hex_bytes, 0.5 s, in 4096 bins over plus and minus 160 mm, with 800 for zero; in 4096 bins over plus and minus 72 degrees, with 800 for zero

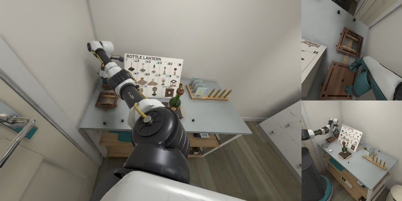R -236 518 652, 4 89 45, -30 44 -85, 50, tips 15 15 125, 24 79 126, 7 79 125, -10 40 66, -22 39 59. Base. Head -77 46. Camera 1328, 10 74 67, 99 -13 0

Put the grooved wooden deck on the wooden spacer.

86990285A7E67BB6377B5800800800800800800800800800800800800800800800800800800800800
